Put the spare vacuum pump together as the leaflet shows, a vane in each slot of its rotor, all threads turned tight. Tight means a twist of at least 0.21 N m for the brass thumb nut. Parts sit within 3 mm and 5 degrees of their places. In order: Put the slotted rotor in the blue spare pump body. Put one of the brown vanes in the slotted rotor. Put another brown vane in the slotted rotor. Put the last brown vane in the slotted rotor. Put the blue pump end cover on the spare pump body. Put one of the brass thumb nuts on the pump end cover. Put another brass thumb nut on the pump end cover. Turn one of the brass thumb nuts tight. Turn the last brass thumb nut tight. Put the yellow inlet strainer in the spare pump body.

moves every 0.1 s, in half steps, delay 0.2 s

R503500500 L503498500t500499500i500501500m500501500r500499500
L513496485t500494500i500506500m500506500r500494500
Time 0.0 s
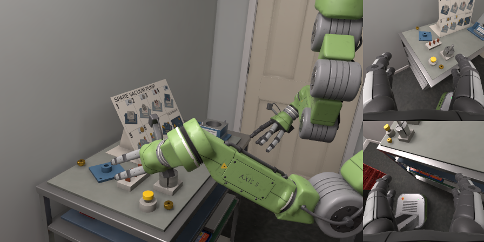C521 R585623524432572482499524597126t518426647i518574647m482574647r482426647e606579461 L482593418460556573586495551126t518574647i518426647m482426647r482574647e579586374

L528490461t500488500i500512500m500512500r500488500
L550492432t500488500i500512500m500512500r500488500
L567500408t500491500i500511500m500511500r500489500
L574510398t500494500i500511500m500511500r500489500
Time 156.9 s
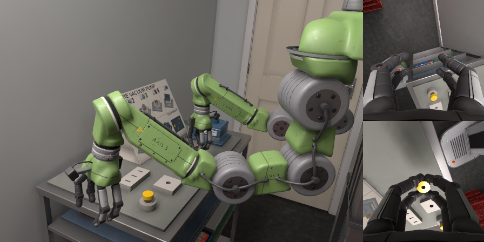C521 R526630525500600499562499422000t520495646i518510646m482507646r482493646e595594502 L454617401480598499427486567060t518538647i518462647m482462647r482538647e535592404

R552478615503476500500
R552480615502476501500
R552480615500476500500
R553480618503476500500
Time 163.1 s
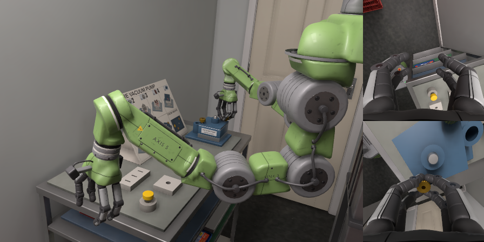C521 R562630609500600500466500594000t520496646i518509646m482506646r482493646e595577539 L454617401480598499427486567060t518538647i518462647m482462647r482538647e535592404

R500498497500616500500e497500500
R500498497500616500500e497500500
R500498497500616500500e497500500
R500498497500614500500e497500500
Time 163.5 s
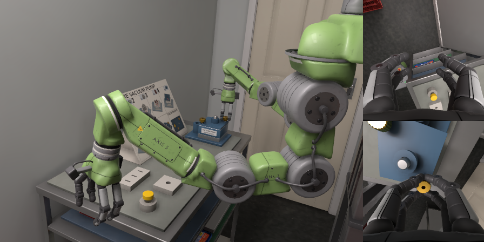C521 R562630609500600500547500588000t520496646i518509646m482506646r482493646e595577539 L454617401479598499427486567060t518538647i518462647m482462647r482538647e535592404

R500498497500614500500e499498502
R501498498500608500500e499496502
R501496498500570500500
R501496498500528500500
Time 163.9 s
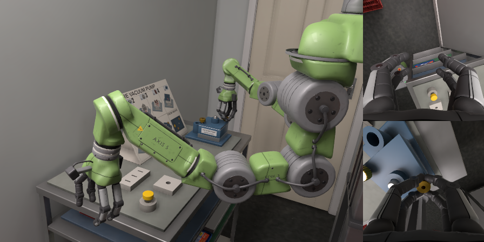C521 R562630609500600500594500535000t520496646i518509646m482506646r482493646e595577539 L454617401480598499427486567060t518538647i518462647m482462647r482538647e535592404

hold
hold
R500498497r500515493
Rt499505497i500489495m500491496r500509496
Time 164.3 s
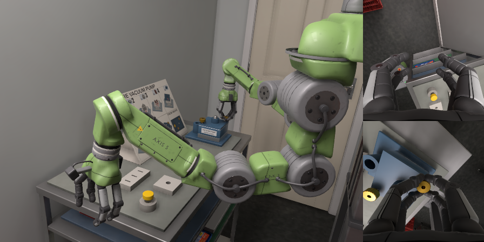C521 R562630609500600500599500514000t520496646i518509646m482506646r482493646e595576539 L454617401480598499427486567060t518538647i518462647m482462647r482538647e535592404

Rt499495499i500499498m500502499r500499499
R501498498500492500500t499489500i500507500m500509500r500491500
R501498498500452500500t499488501i500508501m500511501r500491501
R500496497500408500500t498489501i500508501m500511501r500490501
R501498498500386500500m500508501r500494501
R503498500500382500500t499499500i500501500m500502500r500498500
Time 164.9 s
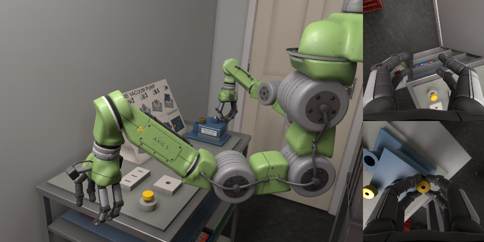C521 R562630609500600500593500536014t519485646i518515647m482514646r482486646e595578539 L454617401480598499427486567060t518538647i518462647m482462647r482538647e535592404

R504498498500380500500t500502500i500499500m500499500r500501500
R502498497500380500500
R501500498500380500500
R501498498500380500500
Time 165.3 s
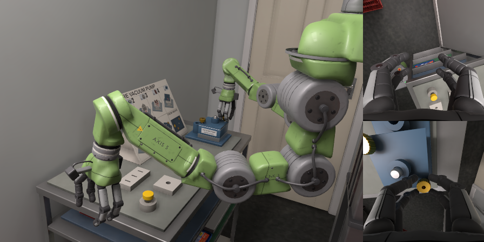C521 R562630609500600500533500594018t518483646i518517647m482518646r482482647e595581540 L454617401480598499427486567060t518538647i518462647m482462647r482538647e535592404

R501498498500382500500
R501498498500382500500
R501498498500380500500
R502498497500380500500
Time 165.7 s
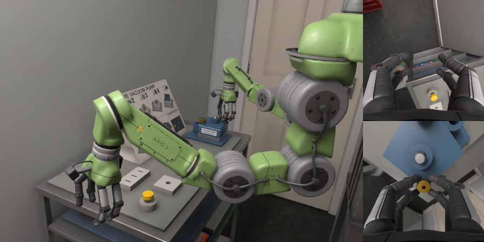C521 R562630609500600500441500581017t518484646i518517647m482517646r482483647e594585540 L454617401480598499427486567060t518538647i518462647m482462647r482538647e535592404

R502498497500382500500
R501498498500382500500
R501498498500380500500e496506505
R501498498500380500500
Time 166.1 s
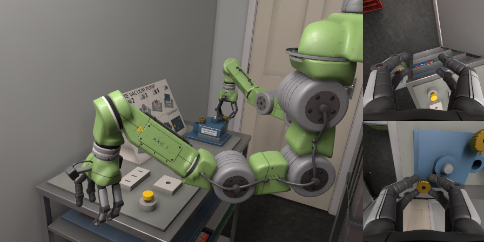C521 R562630609500600500402500519017t518484646i518516647m482517646r482483647e594588541 L454617401480598499427486567060t518538647i518462647m482462647r482538647e535592404

R501498498500380500500e496502505
R501498498500380500500e498500503
R501498498500382500500e499496502
R502498497500382500500e499500502
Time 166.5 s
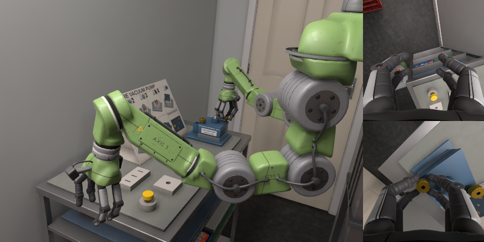C521 R562630609500600500422500437017t518484646i518516647m482517646r482483647e594589542 L454617401480598499427486567060t518538647i518462647m482462647r482538647e535592404

R502498497500380500500e499500502
R501498498500380500500e499500502
R501498498502382501500e499498502
R501498498502382501500t500502500i500497500m500498500r500503500
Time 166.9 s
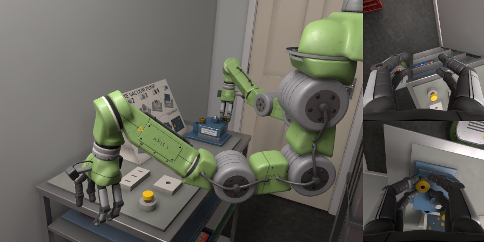C521 R562630608500600500497500400017t518484646i518516647m482517646r482483647e594589542 L454617401480598499427486567060t518538647i518462647m482462647r482538647e535592404

R503498500502380501500t500504500i500495500m500496500r500505500e498508503
R503498500500388500500t500504500i500495500
R502498497500428500500t500504500i500495500m500496500r500505500
Rt500499500i500495500m500496500r500505500
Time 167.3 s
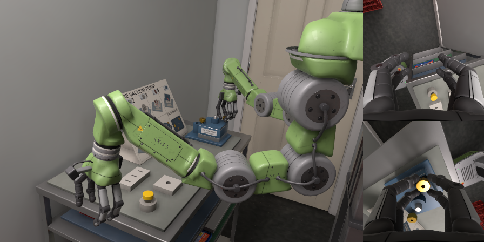C521 R562630609500600500574500432011t518486646i518514647m482514646r482486647e594590542 L454617401480598499427486567060t518538647i518462647m482462647r482538647e535592404

R501498496500496500500t500499500i500494500m500496500r500505500
R501498498500508500500i500499499m500496500r500500499
R501498498500546500500i500500499m500495500
R501498498500588500500m500495500r500499499
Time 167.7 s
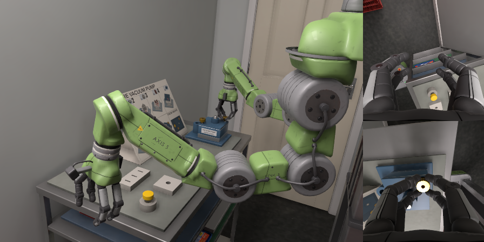C521 R562630609500600500586500449007t518487646i518510648m482510646r482489647e594590542 L454617401480598499427486567060t518538647i518462647m482462647r482538647e535592404

R501498498500610500500t500502499i500495498m500497498r500505499
R501498498500616500500t500507497i500488495m500492495r500512496
R501498498500616500500t500511496i500483493m500486492r500517493
R501498498500616500500t500511496i500484493m500484492r500516493
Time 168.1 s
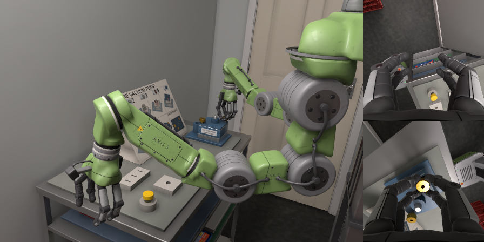C521 R562630609500600500541500409006t518487646i518509646m482509647r482490646e594586541 L454617401480598499427486567060t518538647i518462647m482462647r482538647e535592404

R501498498500616500500
R502498497500616500500i500485493r500515493
R504496498500616500500i500485493
R504496498500616500500t499508496i500485493r500515493
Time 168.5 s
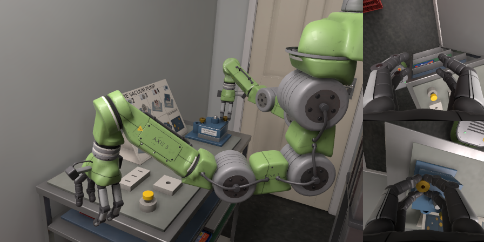C521 R562630609500600500459500409000t519490645i518506645m482507645r482493646e595582540 L454617401480598499427486567060t518538647i518462647m482462647r482538647e535592404

R504496498500616500500e500486500
R504496498500616500500
R504496498500616500500e499490502
R505496496498614499500
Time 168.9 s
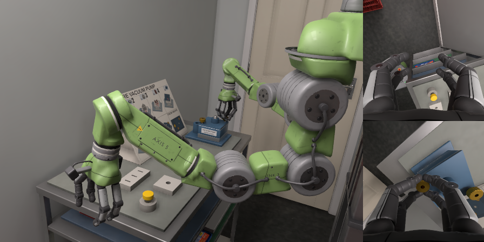C521 R562630609500600500405500470000t519491645i518505645m482506645r482493646e595578539 L454617401480598499427486567060t518538647i518462647m482462647r482538647e535592404

R504498495498614499500e498496503
R504498495500616500500e499500502
R504496495500616500500e499502502
R504496495500616500500e499500502
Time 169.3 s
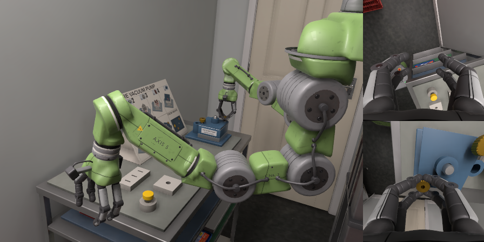C521 R562630609500600500413500550000t519492645i518505646m482506645r482493645e595577539 L454617401480598499427486567060t518538647i518462647m482462647r482538647e535592404

R504498495500616500500e499500502
R502498494500616500500e499502502
R502496494500616500500e499500502
R502496494500614500500e499500502
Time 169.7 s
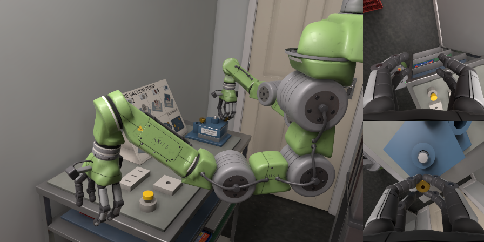C521 R562630609500600500480500598000t519492645i518505646m482506645r482493645e595577539 L454617401480598499427486567060t518538647i518462647m482462647r482538647e535592404

R502498494500614500500e499500502
R502498494500616500500e498500503
R501496496500616500500e498502503
R501496496500616500500
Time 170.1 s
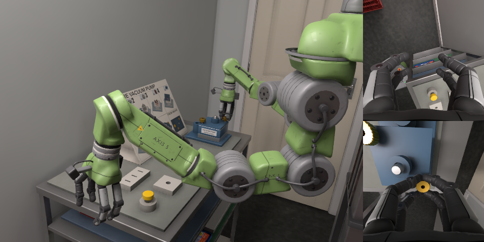C521 R562630609500600500559500581000t519492645i518505646m482506645r482493645e595577539 L454617401480598499427486567060t518538647i518462647m482462647r482538647e535592404

R501498496500616500500e499498502 Le497498500
R501498496500608500500
R500496497500568500500
R500496497500526500500
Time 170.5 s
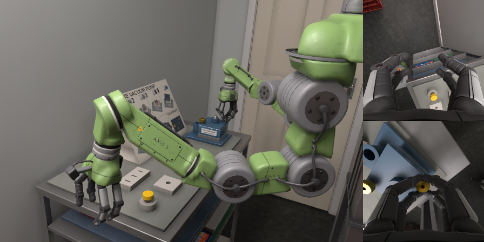C521 R563630609500600500600500502000t519491645i518505646m482506645r482493646e595576539 L454617401480598499427486567060t518538647i518462647m482462647r482538647e535592404

hold
hold
Ri500486493
Rt499504498i500492495m500491496r500509495
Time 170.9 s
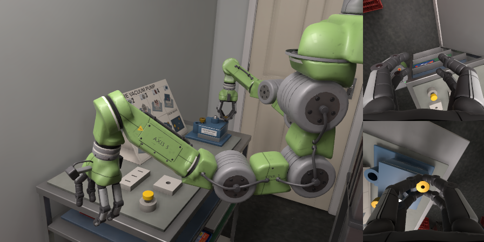C521 R562630609500600500599500490000t519491645i518505646m482506645r482493646e595575539 L454617401480598499427486567060t518538647i518462647m482462647r482538647e535592404

Rt499497500i500503499m500502499r500498499
R500498497500492500500t499493501i500510501m500509501r500491501
R500496497500454500500t499492501i500511501m500510501r500490501
R501496496500412500500t499493502i500511502m500511502r500490502
R502500497499390502500t500497501i500507501m500506501
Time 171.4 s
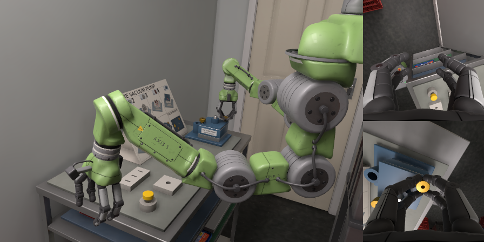C521 R562630609500600500600500496007t519487645i518510646m482511645r482489645e595576539 L454617401480598499427486567060t518538647i518462647m482462647r482538647e535592404

R502500497500386500500i500502500m500502500r500499500
R503498500502384501500t500501500i500499500m500499500
R501500498500384500500
R501500498500384500500t500501500
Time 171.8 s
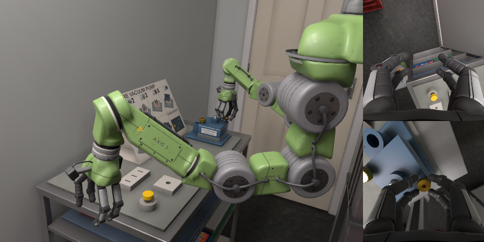C521 R562630608500600500574500567020t518483647i518518647m482518646r482482647e595579539 L454617401480598499427486567060t518538647i518462647m482462647r482538647e535592404

R501498498500384500500
R503498500500386500500
R501498498500386500500
R501498498500386500500
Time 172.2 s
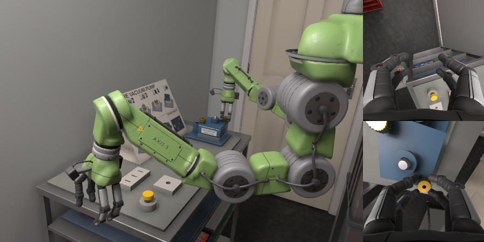C521 R562630609500600500489500599017t518484647i518517647m482517646r482483646e595583540 L454617401480598499427486567060t518538647i518462647m482462647r482538647e535592404

R501498498500384500500
R503498500500384500500
R501500498500384500500
R501500498500384500500
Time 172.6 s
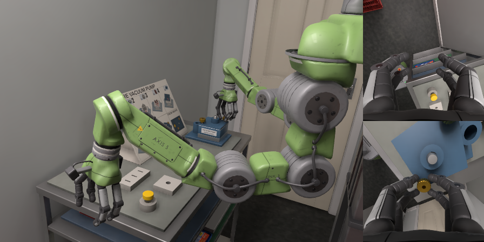C521 R562630609500600500419500559017t518484647i518517647m482517646r482483646e594586541 L454617401480598499427486567060t518538647i518462647m482462647r482538647e535592404

R501498498500384500500
R502498497500384500500e498502503
R502498497500386500500
R502498497500386500500e498500503
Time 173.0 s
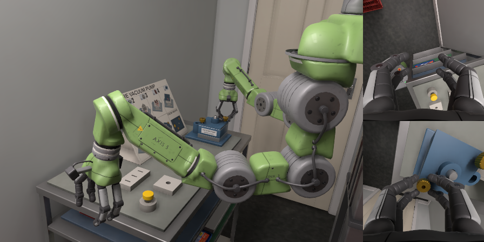C521 R562630609500600500401500489017t518484647i518516647m482517646r482483646e594589541 L454617401480598499427486567060t518538647i518462647m482462647r482538647e535592404

R501500498500384500500e498500503
R501498498500384500500e497498500
R501498498500384500500e497500500
R501498498500384500500e497500500
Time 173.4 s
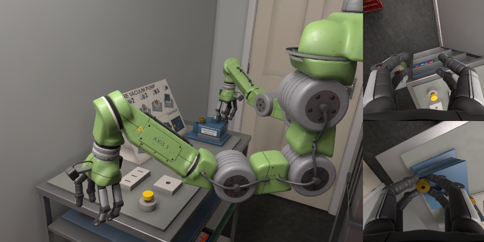C521 R562630609500600500441500419017t518484647i518516647m482516646r482483646e594589542 L454617401480598499427486567060t518538647i518462647m482462647r482538647e535592404

R501498498502386501500e497500500
R501498498502386501500e498502499
R501498498502384501500t500503500i500497500m500498500r500502500e500502500
R501498498500384500500t500505500i500495500m500495500r500505500
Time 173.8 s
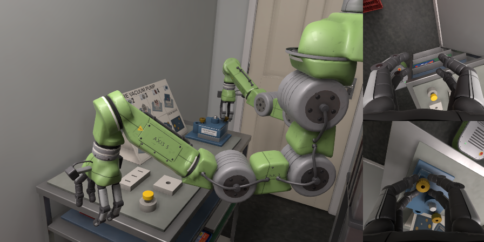C521 R562630609500600500520500402017t518484647i518516647m482516646r482483646e594589542 L454617401480598499427486567060t518538647i518462647m482462647r482538647e535592404

R501498498500392500500t500505500i500495500
R501498498500430500500t500499500i500495500m500495500r500505500
Rt500498500i500497500m500495500r500505500
Ri500500499m500495500r500505500
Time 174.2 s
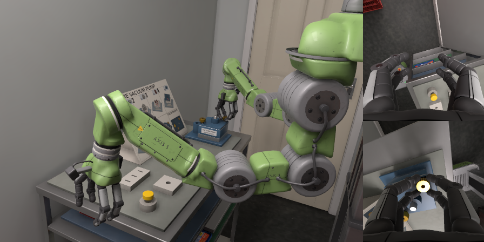C521 R562630609500600500583500445009t518488647i518513647m482512646r482487646e594591542 L454617401480598499427486567060t518538647i518462647m482462647r482538647e535592404

R502498497500508500500i500501500m500498500r500505500
R502500497500546500500m500501500r500506500
R501500498500588500500t500502499i500498499m500498499r500502499
R501498498500612500500t500506498i500492497m500491496r500507496
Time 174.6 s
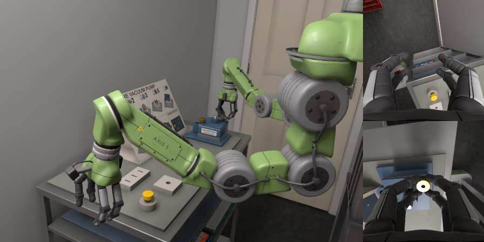C521 R562630609500600500583500445011t518485647i518512647m482509647r482490647e594590542 L454617401480598499427486567060t518538647i518462647m482462647r482538647e535592404

R503498500501616498500t500511496i500485494m500485494r500511494
R503498500501616498500t500513495i500483492m500483492r500513493
R504498498500616500500t500511495m500485493r500514493
R504496498500616500500t500510496i500485493m500486494
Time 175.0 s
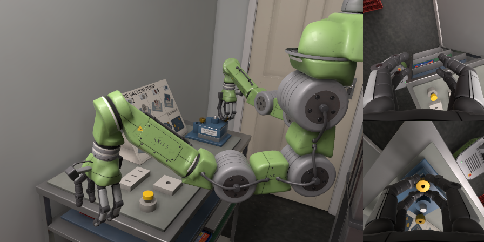C521 R562630608500600500509500400004t519489646i518509646m482505645r482496645e594586541 L454617401480598499427486567060t518538647i518462647m482462647r482538647e535592404

R504496498500616500500
R504496498500614500500t499509496
R506496499500616500500e501484498
R507496498500616500500
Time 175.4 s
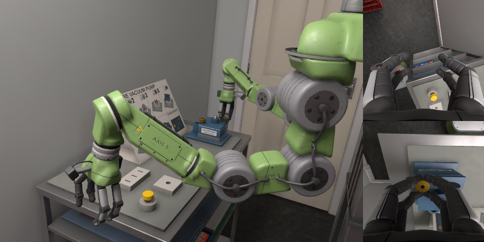C521 R562630609500600500432500426001t520490645i518508645m482503645r482496645e595581540 L454617401480598499427486567060t518538647i518462647m482462647r482538647e535592404

R505496496501616498500
R505496496500616500500
R506496495500616500500e499490502
R505496494500616500500e499500502
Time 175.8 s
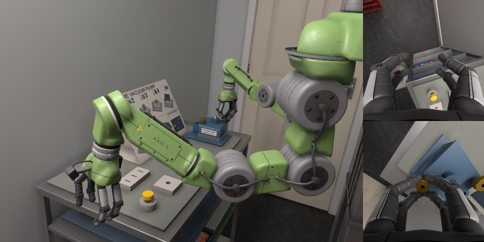C521 R562630609500600500400500491001t519490645i518508645m482503645r482497644e595577539 L454617401480598499427486567060t518538647i518462647m482462647r482538647e535592404

R505496494498616499500e498500503
R503496492498614499500e498500503
R503496492500614500500e499500502
R502496494500616500500e499500502
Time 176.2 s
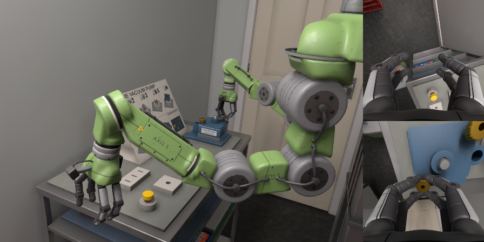C521 R562630609500600500427500568002t519491645i518508646m482504646r482497644e595577539 L454617402480598499427486567060t518538647i518462647m482462647r482538647e535592404

R502496494500616500500e499502502 L501500496
R500496493500616500500e499500502
R500496493500616500500e497500500
R499496494500614500500e499498502
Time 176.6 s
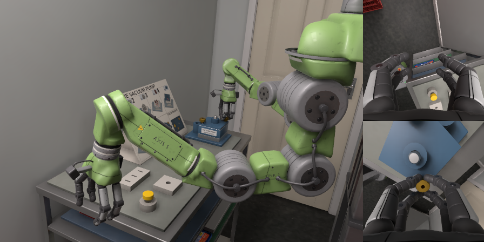C521 R563630609500600500512500599002t519491645i518508646m482504646r482497644e595577539 L454617401480598499427486567060t518538647i518462647m482462647r482538647e535592404

R499496494500614500500e499500502
R499496494500616500500e499502502
R498496496500616500500e499498502
R498496496500616500500
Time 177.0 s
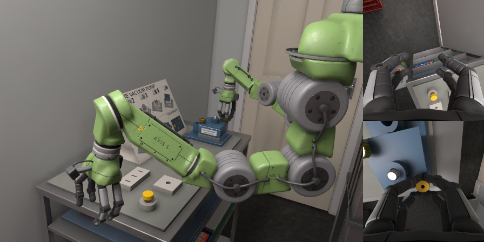C521 R563631609500600500582500558002t519491645i518508646m482504646r482497644e595577539 L454617401480598499427486567060t518538647i518462647m482462647r482538647e535592404

R498496496502608501500e499496502 Le499498502
R500496497502568501500
R498496499500526500500
Rt499506497i500488494m500490494r500509495
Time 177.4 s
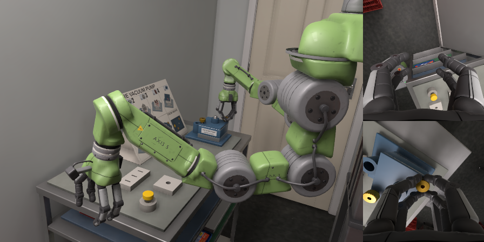C521 R563631608500600500600500491002t519490645i518508646m482503645r482497644e595577539 L454617401480598499427486567060t518538647i518462647m482462647r482538647e535592404

Rt499505498i500490496m500491496r500507497
Ri500489495m500491495r500508496
R498496499500500503500t499503499i500493497m500496497r500503498
Rt499498500i500502499m500506500r500494501
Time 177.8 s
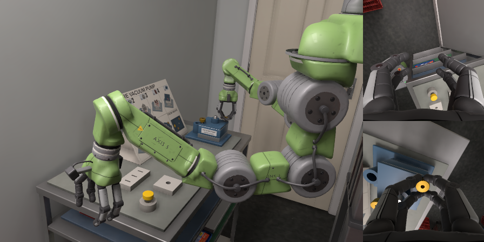C521 R563631609501600500599499489002t519490645i518508646m482503645r482497644e595576539 L454617401480598499427486567060t518538647i518462647m482462647r482538647e535592404

Rt499494501i500507501m500512501r500487502
R498496499500490500500t499494501i500508501m500513502r500486502
R498496499500452500500t499494501i500508501m500512502r500485503
R501498498500410500500m500505501r500490502
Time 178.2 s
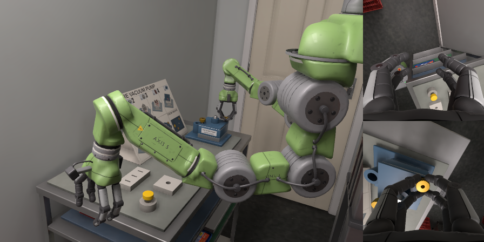C521 R562630609500600500600500494014t519485646i518515646m482514646r482486646e595576539 L454617401480598499427486567060t518538647i518462647m482462647r482538647e535592404

R504500498500388500500t500499500i500501500m500501500r500498500
R504500498500384500500m500499500r500502500
R501498498500384500500t500501500
R501498498500384500500i500499500r500502500
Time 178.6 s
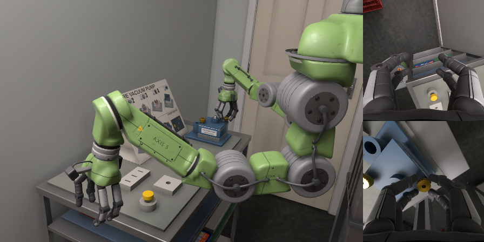C521 R562630609500600500581500559019t518483647i518518647m482517647r482482647e595579539 L454617401480598499427486567060t518538647i518462647m482462647r482538647e535592404

R501498498499384502500
R501498498500384500500
R501498498500384500500
R501500498500386500500
